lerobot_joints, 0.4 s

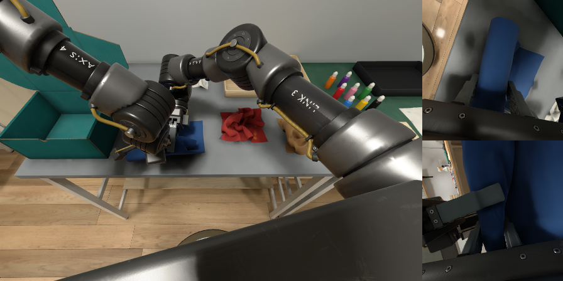R joints 92 -10 -131 53 -57 88 83, 440 32 41, -83 30 -46, 46 -6 -88, 32. L joints 115 -5 -125 125 -65 -16 126, 454 77 33, 41 9 -91, 91 -2 41, 50. Torso joints 629. Base. Head -14 55. Camera 120 -17 514, 56 -14 -82, -24 -97 0
{"right_j1.pos": 92.4, "right_j2.pos": -9.7, "right_j3.pos": -130.6, "right_j4.pos": 53.4, "right_j5.pos": -57.0, "right_j6.pos": 87.7, "right_j7.pos": 83.3, "right_grip.pos": 29, "left_j1.pos": 114.5, "left_j2.pos": -5.5, "left_j3.pos": -124.6, "left_j4.pos": 125.1, "left_j5.pos": -64.8, "left_j6.pos": -15.9, "left_j7.pos": 125.5, "left_grip.pos": 46, "t1.pos": 629.4, "forward.pos": 0.0, "left.pos": 0.0, "turn_left.pos": 0.0, "pan.pos": -13.9, "tilt.pos": 55.1}

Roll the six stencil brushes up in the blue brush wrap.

{"right_j1.pos": 92.4, "right_j2.pos": -9.8, "right_j3.pos": -130.6, "right_j4.pos": 53.4, "right_j5.pos": -57.0, "right_j6.pos": 87.7, "right_j7.pos": 83.3, "right_grip.pos": 28, "left_j1.pos": 114.3, "left_j2.pos": -5.5, "left_j3.pos": -124.7, "left_j4.pos": 124.9, "left_j5.pos": -64.7, "left_j6.pos": -16.0, "left_j7.pos": 125.3, "left_grip.pos": 44, "t1.pos": 629.4, "forward.pos": 0.0, "left.pos": 0.0, "turn_left.pos": 0.0, "pan.pos": -13.9, "tilt.pos": 55.1}
